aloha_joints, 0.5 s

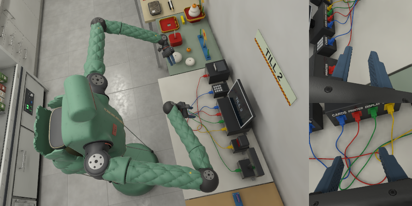R joints 84 22 -105 125 -149 93 108, 644 76 1038, 71 0 -71, 0 -100 0, 60. L joints 55 89 -82 100 -24 56 -167, 605 544 1007, 19 -86 -47, -54 31 -78, 29. Torso joints 812. Base. Camera 479 -550 2468, -5 47 -88, 97 -17 -15
[0.967, 1.545, -1.435, 1.749, -0.420, 0.985, -2.917, 0.26, 1.458, 0.380, -1.840, 2.176, -2.598, 1.619, 1.893, 0.54, 0.812, 0.000, 0.000, 0.000]

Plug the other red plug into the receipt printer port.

done
